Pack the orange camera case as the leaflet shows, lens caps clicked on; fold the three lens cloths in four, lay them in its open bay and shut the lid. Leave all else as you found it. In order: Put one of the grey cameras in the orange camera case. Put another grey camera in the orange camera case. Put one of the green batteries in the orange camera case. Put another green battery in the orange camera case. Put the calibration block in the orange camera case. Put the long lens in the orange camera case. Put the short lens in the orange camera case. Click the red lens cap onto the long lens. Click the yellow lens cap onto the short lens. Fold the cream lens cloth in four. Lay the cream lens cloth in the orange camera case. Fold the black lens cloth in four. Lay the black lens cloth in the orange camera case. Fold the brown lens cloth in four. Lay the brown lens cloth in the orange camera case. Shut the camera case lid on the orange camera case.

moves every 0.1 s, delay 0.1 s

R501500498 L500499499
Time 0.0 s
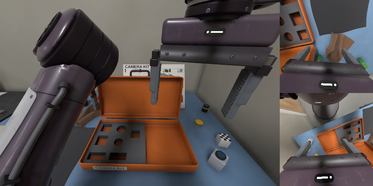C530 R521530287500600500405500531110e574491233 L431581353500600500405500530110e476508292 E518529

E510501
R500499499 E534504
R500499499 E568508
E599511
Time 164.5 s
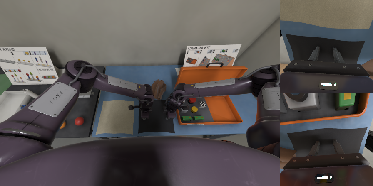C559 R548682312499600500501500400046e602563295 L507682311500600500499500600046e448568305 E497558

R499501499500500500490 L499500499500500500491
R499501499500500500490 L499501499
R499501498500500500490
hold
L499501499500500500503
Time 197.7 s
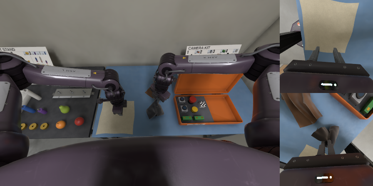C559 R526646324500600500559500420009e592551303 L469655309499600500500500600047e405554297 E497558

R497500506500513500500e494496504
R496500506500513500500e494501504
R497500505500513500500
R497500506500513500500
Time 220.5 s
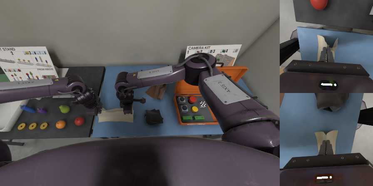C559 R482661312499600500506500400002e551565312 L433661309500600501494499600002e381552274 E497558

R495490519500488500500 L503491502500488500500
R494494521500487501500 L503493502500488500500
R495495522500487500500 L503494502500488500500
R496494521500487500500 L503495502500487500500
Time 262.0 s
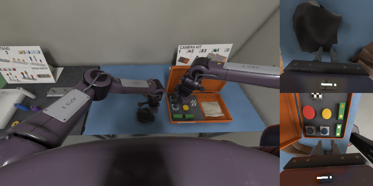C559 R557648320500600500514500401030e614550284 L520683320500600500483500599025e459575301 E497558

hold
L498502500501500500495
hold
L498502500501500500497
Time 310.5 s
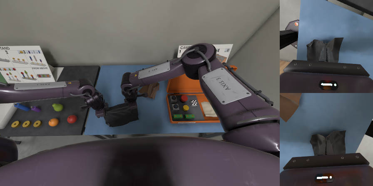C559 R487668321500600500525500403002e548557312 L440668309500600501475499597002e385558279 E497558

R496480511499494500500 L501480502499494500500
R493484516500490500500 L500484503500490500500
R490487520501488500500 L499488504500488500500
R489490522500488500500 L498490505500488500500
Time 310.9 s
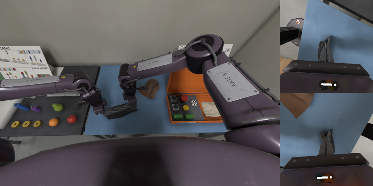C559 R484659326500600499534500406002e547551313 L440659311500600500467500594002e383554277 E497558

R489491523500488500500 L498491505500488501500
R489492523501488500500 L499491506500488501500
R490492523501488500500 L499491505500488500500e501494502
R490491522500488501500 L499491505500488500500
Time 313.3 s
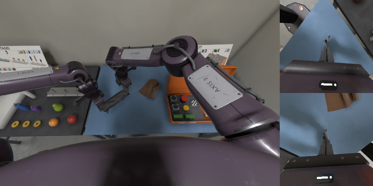C559 R473651349500600500568500426002e529551308 L438651316500600500432500574002e383551277 E497558

hold
R501506499 L500506500
R501513500 L500513500501500501500
R503516497502500502500 L502515497502500502500
R506515494504500504500 L505514495504500503500
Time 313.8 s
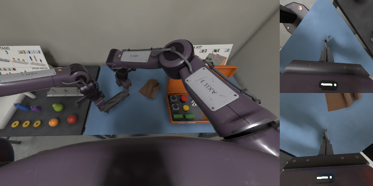C559 R473655349500600500568500427002e528553307 L438655317499600501432499574002e384553278 E497558

R508513493505500505500 L508513492505500505500
R509512491506500505500 L509512491506500505500
R509512490506500505500 L509512490506500505500
R508512490505500505500 L509512490506500505500
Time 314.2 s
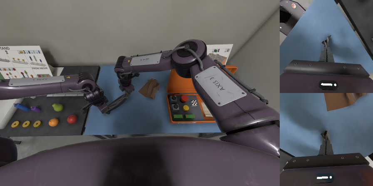C559 R476662345492599509567512427002e541555311 L441662313491599509433487573002e387557281 E497558

R509511490505500505500 L509512489505500505500
R510511489505500505500 L509511490505500505500
R511511489505500505500 L510510489506500505500
R511511488505500505500 L511510489506500505500
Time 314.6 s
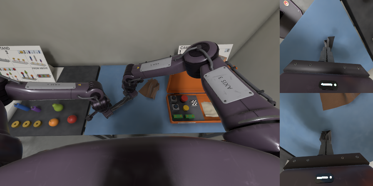C559 R480667342485598516566522428002e548557312 L444666309485597516434478572002e391561285 E497558

R510510488506500506500 L511510488505500505500
R510510488506500505500 L511510488505500505500
R511509488505500504500e515503499 L511509488505500504500e524511514
R511509487504500504500 L511509487504500504500e524512513
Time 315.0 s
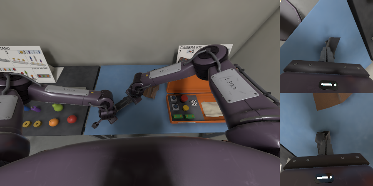C559 R484672337478595524564532430002e557560312 L448671305478594524436467570002e399567290 E497558

R512509487503500504500e520510497 L512509487504500504500
R513509486503499504500e524515495 L512509486504500504500
R513508486504500504500e522513494 L513508486504500504500e530513512
R513508486504500504500e521514493 L513508486504500503500e536508513
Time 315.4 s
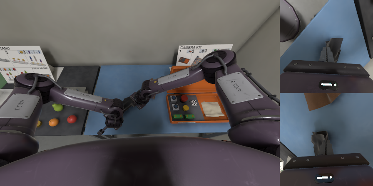C559 R489676331473592529562540432002e566563311 L453675299473591530438459567002e410573295 E497558

R513508486504500503500e523516491 L512508486503500504500e538508511
R512507486504500503500e523517490 L512507486503500504500e535511506
R510505488e519512491 L511505488e528507504
R508503490e513508494 L508502490e520500504
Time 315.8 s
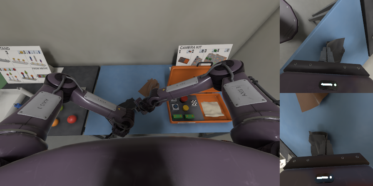C559 R494679326469589534560546435002e576570308 L458679293468588534441453565002e426578300 E497558

R504501494 L504500494e511497503
hold
hold
hold
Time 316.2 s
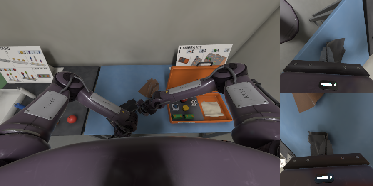C559 R496680324468588534560547435002e579572306 L460680292468588534441453565002e432578301 E497558

hold
L500499499501500500500
hold
R500499499500500500514 L500500498500500500514
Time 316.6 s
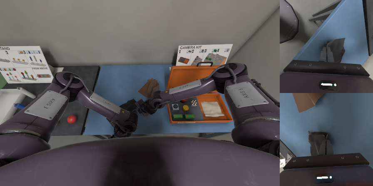C559 R496680324468589534560547435002e579572306 L460680292468588535441453565002e432578301 E497558

hold
hold
hold
hold
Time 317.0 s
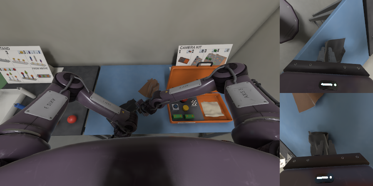C559 R496680324468589534560546435016e579571306 L460680292468588535441453565016e432578301 E497558

hold
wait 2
R502493497499500499500 L503493497499500498500e501489504
R505487494497500497500 L505487494497500497500e502480508
R506485493496500496500 L505485494496500496500e499474509
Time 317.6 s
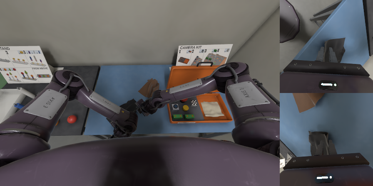C559 R497677323470590532561544434016e580570306 L461677291470590533439456566016e433574303 E497558

R506485493495501495506 L503485495495500496506e494472508
R504485497494503495500 L497485498493503496500e480472503
R502487499493505495514 L492487503492505495514e464473498
R500486502492507494500 L488486507492507494500e453473491
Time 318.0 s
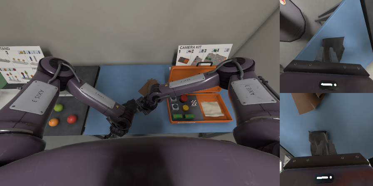C559 R498672322476594526561535429016e579567307 L461671290476594526439465571027e429565305 E497558

R500485503490508493521 L486484509491508493508e441476482
R501484503490508492500 L485484509490508492500e439480473
R502484502491508492505 L486485509490508493505e445488470
R502486501492507494500 L489486507492508494500e457494471
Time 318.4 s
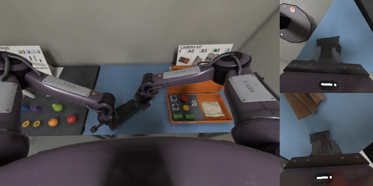C559 R500664323491599513554515417043e573562310 L455663295491599512446484583043e400553294 E497558

R502488501493506495500 L491488506494506495500e469499474
R502492500495504496500 L494492504495504497500
R501494500497503498500 L496495502496503498500
R502497500 L499496501
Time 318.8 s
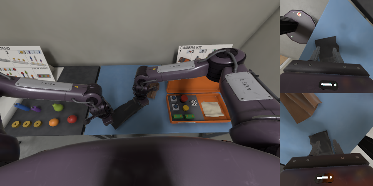C559 R500660324497600505548506413043e569561311 L451660297497600505452494588043e391553286 E497558

R501499499499500500503 L501498500500500500503
hold
hold
hold
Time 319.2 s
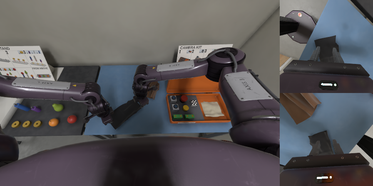C559 R500660324497600504548505412043e568561311 L451660298497600505452495588043e390552285 E497558

hold
hold
hold
R500500498500503500500 L501500501500502500500
R499501496500505501500 L501501504500505499500
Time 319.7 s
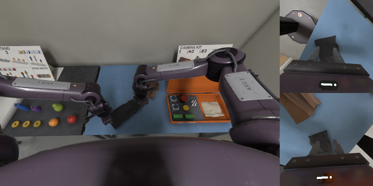C559 R500660324497600504548505412046e568561311 L451660298497600505452495588046e390553285 E497558

R497501494500507501500 L502502507500508498500
R495502492499510502500 L502502510500510498500
R494503491499512502500 L502502512499512498500
R494503490499514502503 L503503514499514497500
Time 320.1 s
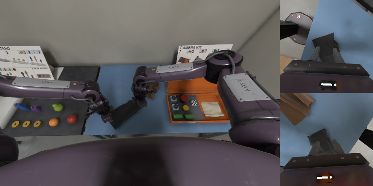C559 R498661321496600503535505407046e568563311 L452661301501600504464496593046e390552285 E497558

R493503489498515503500 L503503515500515497500
R492503489498515503500 L503503515500515497503
R493503489499515503500 L503503515499516497500
R492503489499515503500 L503503515499515497500
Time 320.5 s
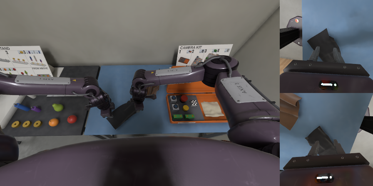C559 R494663316492600502510503401049e568568310 L453663310507600502490499600046e391552286 E497558

R493504489498515503500 L503503514500515497500
R493504490498515503500 L504503514500515497504e505506504
R492504491499515503500 L505504512499515497500e506508505
R491505492500515503500 L506505509499515498500e509503508
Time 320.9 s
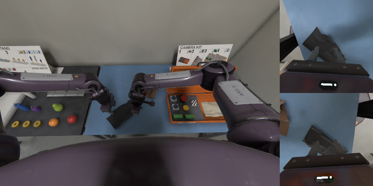C559 R490665312488599502486500401049e568573309 L454665316512599498514500599050e392554287 E497558

R492506494500515502500 L507506507500515498500
R492507495501515502500 L508507506500515498500
R491507496501515502500 L509507504499515498500
R491507496501515502500 L509507503499516498500
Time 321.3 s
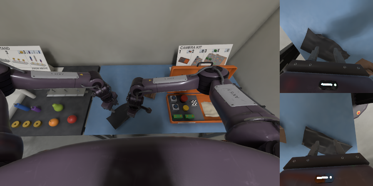C559 R486668310486599505466501406049e567576308 L457668319514599495534500594050e396554290 E497558

R491507497501516502500e492508498 L509507504499516499500
R492508496501516502500 L509507504499515499500
R492507497502515502500 L509507503499515498500
R491507496502514502500 L509507503500515498500
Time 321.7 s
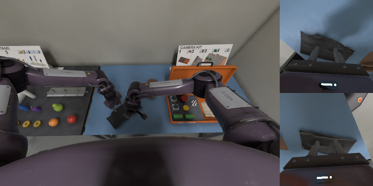C559 R482672309486598510444501417049e563580306 L461671321514598489556501583050e402556295 E497558

R492506497501513502500 L508506503500513498500
R494506497501512502500 L506506502499511499500
R496506498501509501500 L504506501500509499500
R498508498500506501500 L503507501500506499500
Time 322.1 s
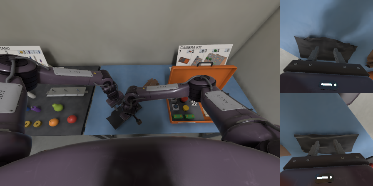C559 R479675308486598515429500430049e560585304 L464675322515598485571500570050e408557298 E497558

R499508498 L502508500
R500509498 L502509499
R501510499 L501510499
R501511499 L501511499
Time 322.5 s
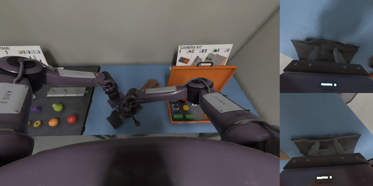C559 R478680308486598515427500432049e559588303 L464680323515598485573500568050e410560299 E497558

R501511499 L501510500
R501509499e496500500 L501509499
R501505499 L501505499
hold
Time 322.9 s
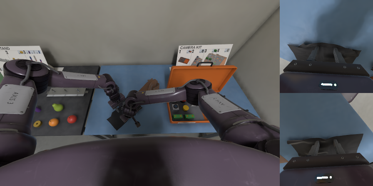C559 R478683308485598515427500432049e558589303 L464683323515598485573500568050e411563299 E497558

hold
R501503499500500500496 L500502499500501500496
hold
hold
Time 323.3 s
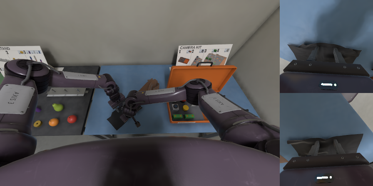C559 R478683309485598515427500432049e558588303 L464683324514598485574500568050e412563300 E497558

L500502499500500500496
hold
R501503499500500499496 L500502498500499500496
hold
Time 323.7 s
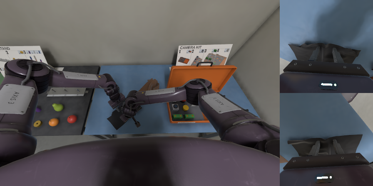C559 R477683308486598515427500432041e558589303 L464683324514598485573500568039e412563300 E497558

R502503500500500500497 L500502498500500500500
hold
hold
R502503500500500499496 L500502498500500500496
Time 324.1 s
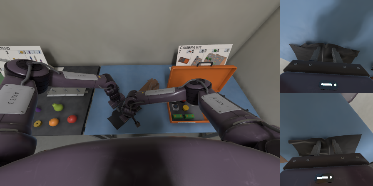C559 R477683308485598515427500432039e558588303 L464683324514598485573500568039e412563300 E497558

hold
R502503499500500500496 L500502499500500500496
hold
L500502499500500500497
